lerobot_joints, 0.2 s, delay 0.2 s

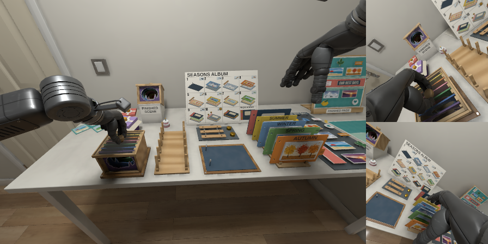R joints 136 46 -81 88 -91 98 -138, 530 -242 306, 0 0 -100, 100 0 0, 96, tips 15 -12 123, 21 106 124, 4 106 125, -13 107 122, -28 104 102. L joints 134 63 -103 117 76 -81 64, 509 282 130, 3 2 -100, -98 -17 -3, 18, tips 16 -29 124, 24 -62 126, 7 -62 125, -11 -43 56, -22 -42 51. Torso joints 166. Base. Camera 184 11 416, 84 11 -54, 11 -99 -2
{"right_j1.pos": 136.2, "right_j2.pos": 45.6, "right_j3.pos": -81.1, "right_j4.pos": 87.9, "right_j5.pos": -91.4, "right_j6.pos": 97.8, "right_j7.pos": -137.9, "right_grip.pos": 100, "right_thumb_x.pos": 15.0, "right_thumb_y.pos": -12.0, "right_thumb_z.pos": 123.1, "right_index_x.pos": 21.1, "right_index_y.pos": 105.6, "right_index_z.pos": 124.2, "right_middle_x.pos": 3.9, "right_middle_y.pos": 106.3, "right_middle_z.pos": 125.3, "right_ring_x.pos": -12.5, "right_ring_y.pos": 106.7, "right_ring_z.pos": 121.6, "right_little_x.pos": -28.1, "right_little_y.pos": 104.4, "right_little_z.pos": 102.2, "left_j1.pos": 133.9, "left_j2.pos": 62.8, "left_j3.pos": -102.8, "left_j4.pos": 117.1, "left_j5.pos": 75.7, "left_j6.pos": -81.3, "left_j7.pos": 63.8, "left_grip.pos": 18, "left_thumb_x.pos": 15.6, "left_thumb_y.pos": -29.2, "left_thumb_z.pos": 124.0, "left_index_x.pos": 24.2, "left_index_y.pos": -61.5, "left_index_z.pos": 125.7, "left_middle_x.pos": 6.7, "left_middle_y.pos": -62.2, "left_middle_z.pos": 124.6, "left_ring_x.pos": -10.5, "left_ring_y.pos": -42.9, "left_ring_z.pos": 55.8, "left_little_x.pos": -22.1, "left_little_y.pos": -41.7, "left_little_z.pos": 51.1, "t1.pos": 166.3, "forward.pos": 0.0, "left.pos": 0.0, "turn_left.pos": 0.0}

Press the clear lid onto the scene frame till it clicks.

{"right_j1.pos": 136.2, "right_j2.pos": 45.5, "right_j3.pos": -81.1, "right_j4.pos": 87.8, "right_j5.pos": -91.4, "right_j6.pos": 97.7, "right_j7.pos": -137.9, "right_grip.pos": 100, "right_thumb_x.pos": 14.9, "right_thumb_y.pos": -12.0, "right_thumb_z.pos": 123.1, "right_index_x.pos": 21.1, "right_index_y.pos": 105.6, "right_index_z.pos": 124.3, "right_middle_x.pos": 3.9, "right_middle_y.pos": 106.3, "right_middle_z.pos": 125.3, "right_ring_x.pos": -12.6, "right_ring_y.pos": 106.7, "right_ring_z.pos": 121.6, "right_little_x.pos": -28.2, "right_little_y.pos": 104.3, "right_little_z.pos": 102.2, "left_j1.pos": 132.7, "left_j2.pos": 63.3, "left_j3.pos": -103.2, "left_j4.pos": 117.8, "left_j5.pos": 74.3, "left_j6.pos": -80.4, "left_j7.pos": 64.4, "left_grip.pos": 3, "left_thumb_x.pos": 16.3, "left_thumb_y.pos": -42.8, "left_thumb_z.pos": 120.1, "left_index_x.pos": 22.8, "left_index_y.pos": -54.0, "left_index_z.pos": 123.5, "left_middle_x.pos": 6.3, "left_middle_y.pos": -55.2, "left_middle_z.pos": 121.5, "left_ring_x.pos": -10.7, "left_ring_y.pos": -43.3, "left_ring_z.pos": 55.5, "left_little_x.pos": -21.5, "left_little_y.pos": -41.0, "left_little_z.pos": 51.9, "t1.pos": 166.2, "forward.pos": 0.1, "left.pos": 0.0, "turn_left.pos": 0.0}
